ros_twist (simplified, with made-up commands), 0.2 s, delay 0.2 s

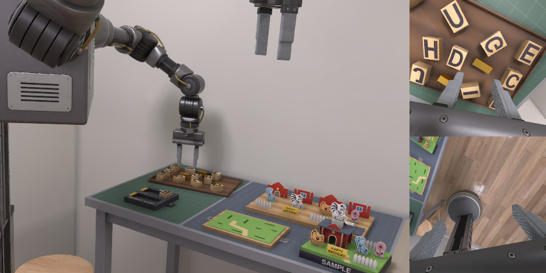R 449 -317 519, 0 0 -100, 0 -100 0, 110. L 461 517 63, 0 0 -100, -93 36 0, 48. Base. Camera 174 -1099 548, 20 95 -23, 98 -19 7

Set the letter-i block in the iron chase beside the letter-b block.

right_twist: {linear: {x: 0.000, y: 0.000, z: 0.000}, angular: {x: 0.00, y: 0.00, z: 0.00}}
right_gripper: {position: 0.110}
left_twist: {linear: {x: 0.019, y: 0.042, z: -0.023}, angular: {x: 0.03, y: -0.03, z: 0.36}}
left_gripper: {position: 0.048}
cmd_vel: {linear: {x: 0.000, y: 0.000}, angular: {z: 0.00}}
